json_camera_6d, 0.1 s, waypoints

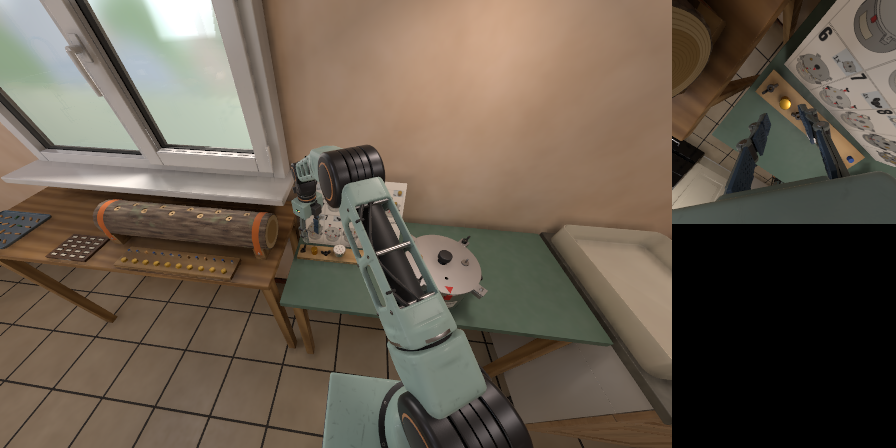R -98 37 890, 0 71 71, 63 -55 55, 51. Base. Camera 798, 0 -70 -71
{"arm": {"position": [-0.098, 0.037, 0.890], "rotation": [-0.779, -0.442, 0.444, 0.627, -0.553, 0.549], "gripper": 0.051}, "base": [0.000, 0.000, 0.000]}

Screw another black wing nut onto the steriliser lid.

{"arm": {"position": [-0.135, 0.065, 0.924], "rotation": [-0.900, -0.309, 0.306, 0.435, -0.644, 0.630], "gripper": 0.051}, "base": [0.000, 0.000, 0.000]}
